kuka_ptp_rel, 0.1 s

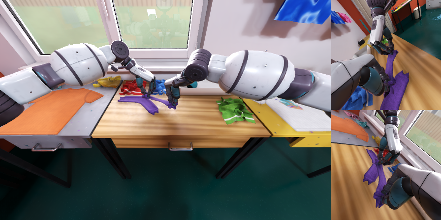R joints 122 44 -84 113 65 -64 40, 748 -36 854, 0 0 -100, 84 55 0, 0, tips 21 40 153, 30 59 154, 6 58 154. L joints 120 40 -80 83 113 -70 -51, 821 106 853, 1 -1 -100, -1 100 -1, 0, tips 21 -46 154, 31 -63 155, 6 -62 154. Torso joints 265. Base. Head 0 42. Camera 266 0 1220, 74 0 -67, 0 -100 0

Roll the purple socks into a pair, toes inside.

R: PTP_REL {A1 -0.04, A2 -1.75, A3 -0.08, A4 -1.32, A5 -0.41, A6 -0.15, A7 0.44}
L: PTP_REL {A1 0.09, A2 0.27, A3 0.12, A4 -1.51, A5 0.36, A6 -1.10, A7 -1.53}
